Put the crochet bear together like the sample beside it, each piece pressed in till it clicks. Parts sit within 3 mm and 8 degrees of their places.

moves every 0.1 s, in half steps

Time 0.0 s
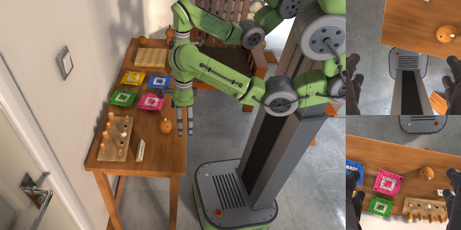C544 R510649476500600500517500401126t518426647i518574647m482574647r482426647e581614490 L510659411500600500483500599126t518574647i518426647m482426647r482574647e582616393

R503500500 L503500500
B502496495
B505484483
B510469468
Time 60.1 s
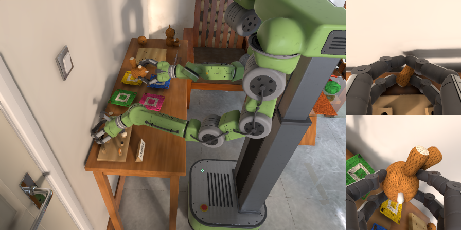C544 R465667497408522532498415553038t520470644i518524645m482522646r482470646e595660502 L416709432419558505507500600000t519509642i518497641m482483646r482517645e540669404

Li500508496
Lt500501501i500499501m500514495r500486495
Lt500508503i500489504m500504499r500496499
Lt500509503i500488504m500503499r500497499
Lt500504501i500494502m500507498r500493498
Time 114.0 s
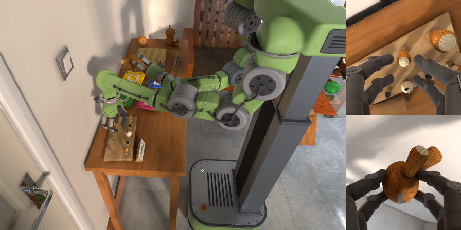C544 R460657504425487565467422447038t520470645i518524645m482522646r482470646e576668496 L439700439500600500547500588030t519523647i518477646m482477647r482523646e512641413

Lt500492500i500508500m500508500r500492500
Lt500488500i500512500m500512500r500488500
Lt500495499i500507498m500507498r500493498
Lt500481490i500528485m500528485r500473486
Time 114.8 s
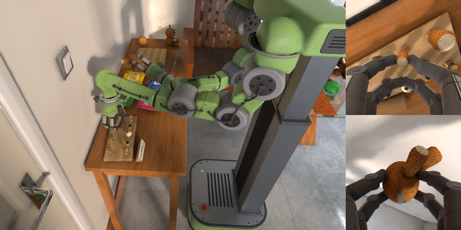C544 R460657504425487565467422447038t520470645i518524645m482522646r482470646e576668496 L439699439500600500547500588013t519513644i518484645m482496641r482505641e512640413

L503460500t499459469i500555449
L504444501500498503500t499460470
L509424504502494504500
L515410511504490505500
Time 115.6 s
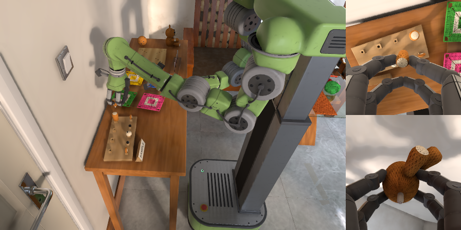C544 R460657504426487565467422447038t520470645i518524645m482522646r482470646e576668496 L446666445487599506527497596013t518513644i518484645m482496641r482505641e520632413

L544404539513466517500
L544408544511466515500
L545416554511466515500e525492523
R503498500e498492499 L545426564513466517500e510500517
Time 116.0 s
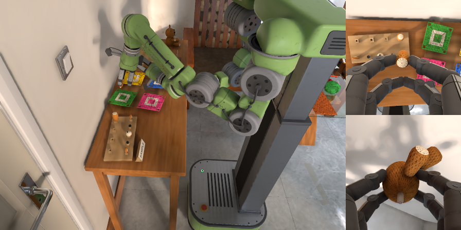C544 R460657504426487565467422447038t520470645i518524645m482522646r482470646e576668496 L455648455473596510504491600013t518513644i518484645m482496641r482505641e527630416

L544436576513466517500e521500540
L546444587512466518500e522492545
L547460595510468517500
L545464599511468515500
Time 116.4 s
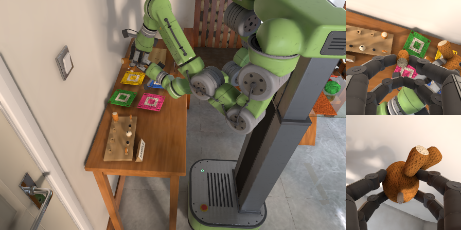C544 R460657504426487565467422447038t520470645i518524645m482522646r482470646e576667496 L464637473459591509481482597013t518513644i518484645m482496641r482505641e532629425

L544470603511470515500
L543472605513470517500
L544476603513470517500
L543482598511472515500
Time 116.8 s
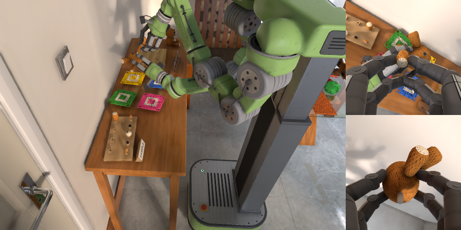C544 R460657504426487566467422447038t520470645i518524645m482522646r482470646e576667496 L472632495447585506463471588013t518513644i518484645m482496641r482505641e536628439

L539502580507480510500
L530520558505490506500
L519526531502496504500
L512520514
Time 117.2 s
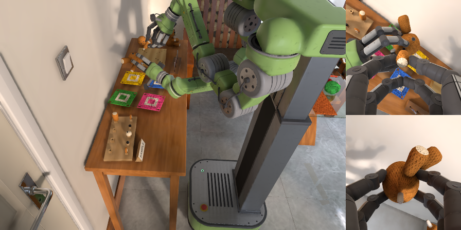C544 R460657504426487565467422447038t520470645i518524645m482522646r482470646e576667496 L477635506443582503458468585013t518513644i518484645m482496641r482505641e540629448

L506510502502500501500
hold
Lt501460470i499556448
hold
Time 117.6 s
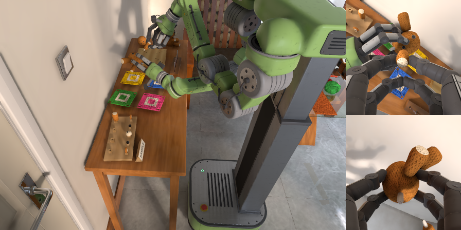C544 R460657504425487565467422447038t520470645i518524645m482522646r482470646e576667496 L477636507443582504458467585013t519513644i518484645m482496641r482505641e541630448

L501500498
L496508499
L489516502500498497500
L480530503498496496500
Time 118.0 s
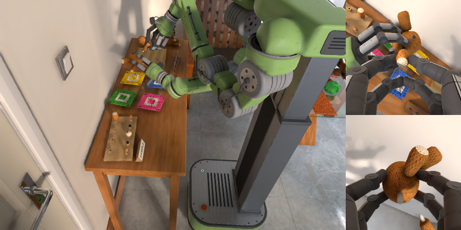C544 R460657504425487565467422447038t520470645i518524645m482522646r482470646e576667496 L476639507444583503457468584013t519513644i518484645m482496641r482505641e540631448

L473536503497496498500
L477536501
L484526498
R502494497 L490520497
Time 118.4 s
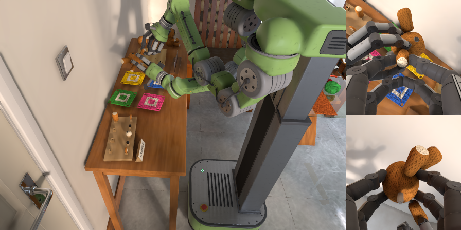C544 R460657504425487565467422447038t520470645i518524645m482522646r482470646e576667496 L471646508445583501455470584013t519513644i518484645m482496641r482505641e537633449

R504492495502500501500 L491518496
R505488496 L492518494500500500500
R506482495502500504500 L490522493498498499500
R508478496t498548474i500446458m500448458r500561456 L489524495
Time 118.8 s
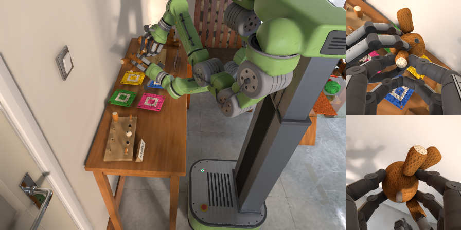C544 R460657504425487565467422446039t520469645i518523645m482521645r482469646e576667496 L470647508444583501455469584013t519512643i518483644m482496641r482505641e537634449

R508478496 L490524493t499460470i500556451
hold
L493522493
R507480497 L495518494
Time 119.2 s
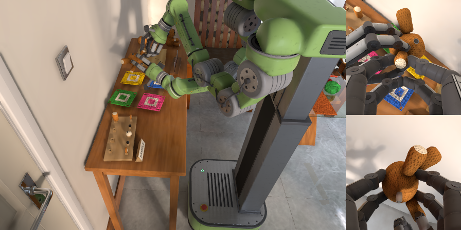C544 R460657504425487565467423446038t520469645i518523645m482521645r482469646e576667496 L470648508444583500455469584013t519511643i518482644m482496641r482505641e537635449

R507482497 L499512494
R506488499 L504504495500502497500
R503494500499500502500 L508494496
R503498500 L510490497501502498500
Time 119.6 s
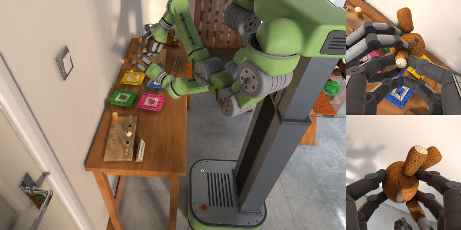C544 R460656504426486565467422446038t520469645i518524645m482522645r482469646e576667496 L470647508444583500455470584013t519511643i518483645m482496641r482505641e537634449

R502500501498500499500 L508488499
hold
hold
hold
Lt500477488i500536481m500526483r500474483
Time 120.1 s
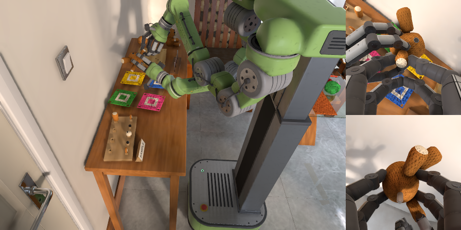C544 R460656504426486566467422447038t520470645i518524645m482522645r482470646e576667496 L471646508445583501456470584013t519512643i518483645m482496641r482505641e537634449

L504496498t500499500i500501500m500501500r500499500
Lt500501500i500499500m500499500r500501500
Lt500501499i500499499
L507492497t500501499i500499499m500499499r500500499
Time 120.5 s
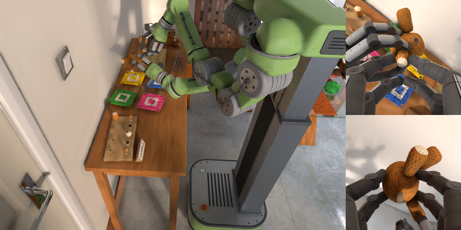C544 R460657504426487566467422447038t520470644i518524645m482522645r482470646e576667496 L471646508445583501456469584018t519515645i518481646m482494642r482507642e537634449

L511484495t500501499i500498499r500501499
L517470490501498498500t500510501i500491501m500486503r500513503
L515456479502496494500t500511502i500492501m500484504r500516504
L488454455502494484500i500495501m500484504r500515504
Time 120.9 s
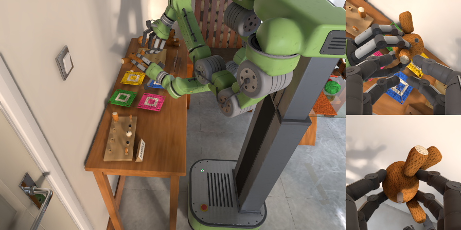C544 R460657504426487566467422447038t520470644i518524645m482522645r482470646e576667496 L473641506446584501454470583033t519523645i518475646m482484644r482517644e537630449

L457460430502492477500i500498501m500490502r500510502
Re500502500 L436470414503488472500t500502501m500494501e445436460
L433482412504488471500
L436506414504488471500
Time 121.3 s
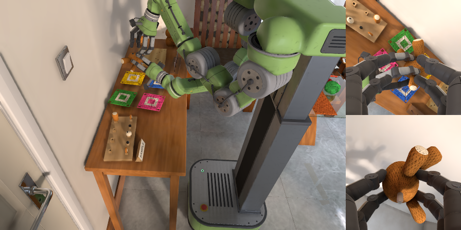C544 R460657504425487565467422447038t520470644i518524645m482522645r482470646e576667496 L462635491463593499443478579039t519527646i518473647m482474646r482526646e527618442

L441534418503488472500r500501500
L448556425502490477500
L453570435502492480500
L459584444501492481500
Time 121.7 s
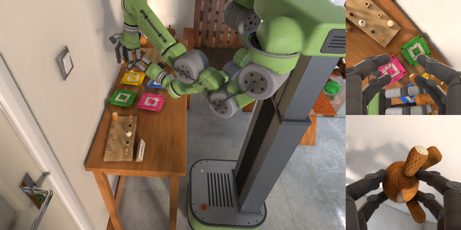C544 R460657504426487565467422447038t520470644i518524645m482522645r482470646e576668496 L451646476480598499435488575039t519527647i518473647m482473646r482527646e517620434

L461588448503492482500
L463590449503494485500
L464590447503494485500
R502498497 L468588452501494486500
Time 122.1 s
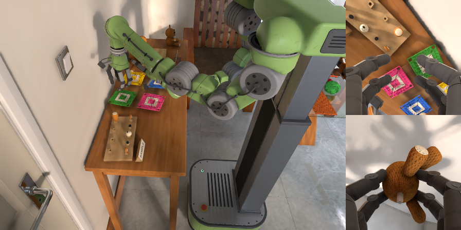C544 R460657504426487565467422447038t520470644i518524645m482522645r482470646e576668496 L443665465493600500430495571039t519527647i518473647m482473646r482527646e510628428

L470584459502494487500
L481578472501496491500
L490566483
L497544493
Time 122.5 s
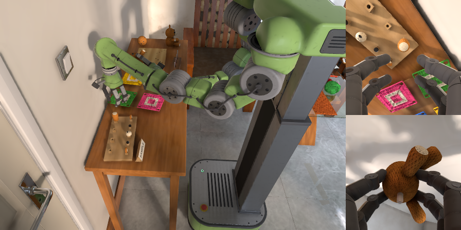C544 R460657504426487565467422447038t520470644i518524645m482522645r482470646e576668496 L438681459501600500428501569039t519527647i518473647m482473646r482527646e505635425

L502524497
L504510498
hold
hold
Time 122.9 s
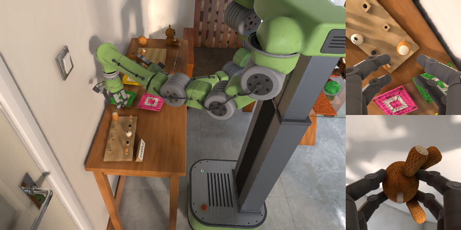C544 R460657504426487566467422447038t520470644i518524645m482522645r482470646e576668496 L438685459500600500428500569039t519527647i518473647m482473646r482527646e506637425

L501508498
L503518500500498500500
L503534500
L503544500
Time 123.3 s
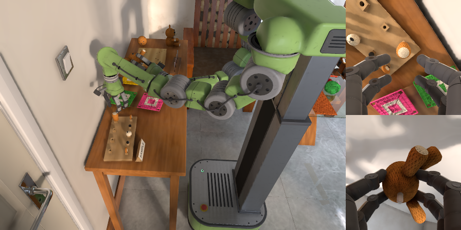C544 R460657504426487566467422447038t520470644i518524645m482522645r482470646e576668496 L438690459500600500427500568039t519527647i518473647m482473646r482527646e506639425

L501546498
L501540498
L503528500
L504516498
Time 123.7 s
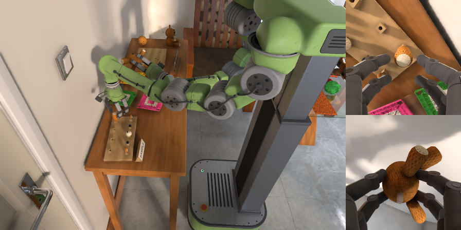C544 R460657504426487566467422447038t520470644i518524645m482522645r482470646e576668496 L438698459500600500427500568039t519527647i518473647m482473646r482527646e506643425

L503506500
hold
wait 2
Rt498547475m500448457 Lt500495500i500506500m500504500r500495500
Lt500489500i500511500m500510500r500490500
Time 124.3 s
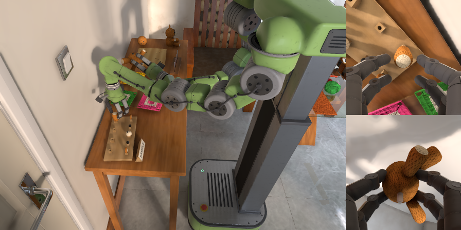C544 R460657504426487566467422447038t520470644i518524645m482522645r482470646e576668496 L438698459500600500427500568037t519526647i518474647m482474646r482526646e507643425

Lt500488500i500512500m500511501r500489501
Li500507500m500511500r500490500
Lt499483493i500526488m500522490r500478490
Lt499467479i500548466m500541470r500459470
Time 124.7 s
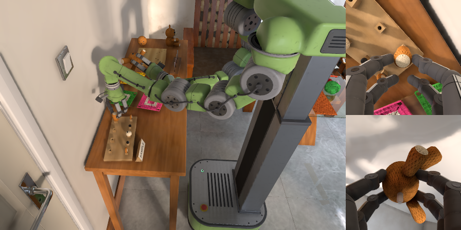C544 R460657504426487566467422447038t520470645i518524645m482522645r482470646e576668496 L438698459500600500427500568024t519519648i518479648m482486646r482515646e507643425

L502500497t500457467i500558446m500546455r500453454
Li500557448m500540463r500460462
L503494500t500456468i500559447m500541463r500458463
L503488500i500559446
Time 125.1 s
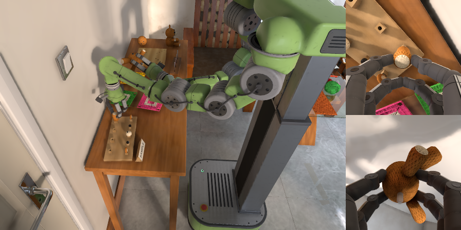C544 R460657504426487566467422447038t520470645i518524645m482522645r482470646e576668496 L438698459500600500427500568020t519516645i518480646m482496640r482504640e507643425

L503474500
L502460497
L504440501
L505426506501498498500
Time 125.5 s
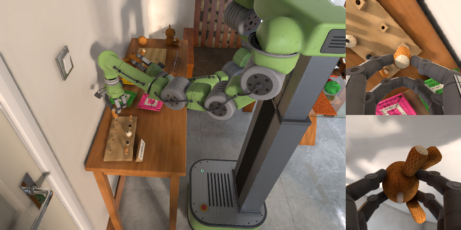C544 R460657504426487566467422447038t520470645i518524645m482522645r482470646e576668496 L438692459500600500427500568020t518516645i518480646m482495640r482504640e506640425

L508414516
L513406527504500498500
L516402536506500499500
L518402543506500499500
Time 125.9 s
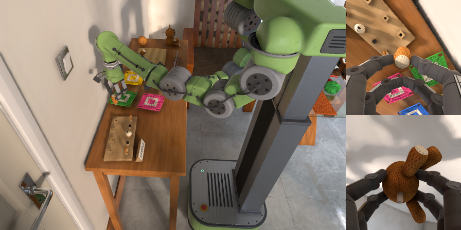C544 R460657504426487566467422447038t520470645i518524645m482522645r482470646e576668496 L440672465500600503426498568020t518516645i518480646m482495640r482504640e505630428

Re498502499 L520404544504498498500e496422522
L522402545505498496500
L521402547507498497500
L522408548507500497500
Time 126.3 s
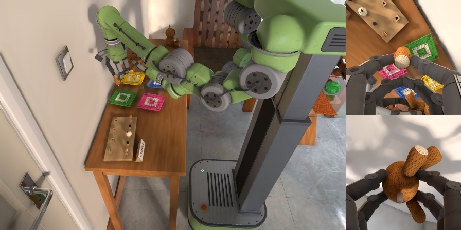C544 R460657504426487566467422447038t520470645i518524645m482522645r482470646e576668496 L444652475502600506426497567020t518516645i518480646m482495640r482504640e505615432

L523408551507498497500
L525410555508498499500t501458470i499560445r500459461
L526414560508498499500
L528420564508498499500
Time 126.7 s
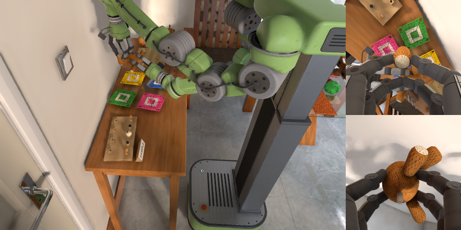C544 R460657504426487566467422447038t520470645i518524645m482522645r482470646e576668496 L448634487503599511425495566020t519516645i518480646m482495640r482504640e505601438

L530424568510498497500
L530428571510498497500
Re498502499 L529450563508498499500e503458530
L524484549507498500500
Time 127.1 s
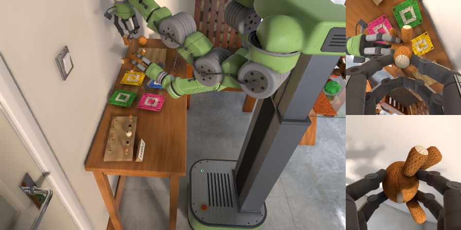C544 R460657504426487566467422447038t520470645i518524645m482522645r482470646e576668496 L454620501505598517424493564020t519516645i518480646m482495640r482504640e506589445

L515512531
L508518513503500500500
L503514502
L501506498
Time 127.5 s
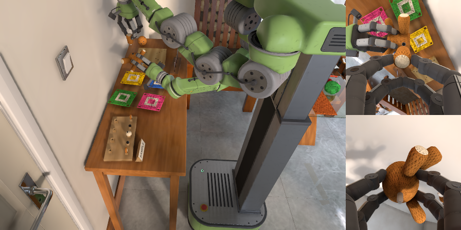C544 R460657504426487566467422447038t520470645i518524645m482522645r482470646e576668496 L456623506505598519423492564020t519516645i518480646m482495640r482504640e506592447

hold
hold
hold
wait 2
L502500494
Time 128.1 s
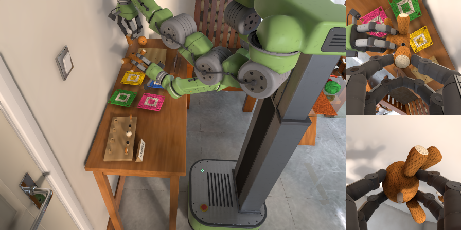C544 R460657504426487566467422447038t520470645i518524645m482522645r482470646e576668496 L456623506505598519424492564020t519516645i518480646m482495640r482504640e506592447

hold
L504498495
Rt498546476m500448456
hold
L504500498
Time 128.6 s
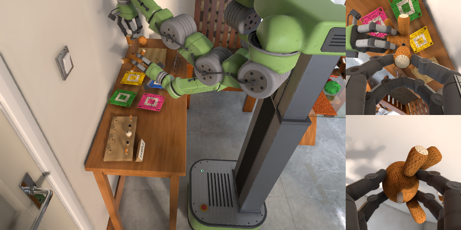C544 R460657504426487566467422447038t520470645i518524645m482522645r482470646e576668496 L456624506505598519424492564020t519516645i518480646m482495640r482504640e506593447

L503508500501500498500
L502520501501498496500
L502536504501498496500e494520501
L503548507501498496500e497526500
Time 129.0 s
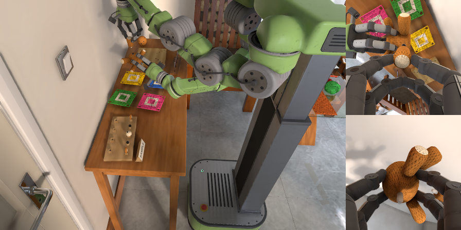C544 R460657504426487566467422447038t520470645i518524645m482522645r482470646e576668496 L456628507507598519423493563020t519516645i518480646m482495640r482504640e505595448

Re498498499 L504548505
L504538505
R502496497 L505530504
R502494497 L506526502t500458471i499560444
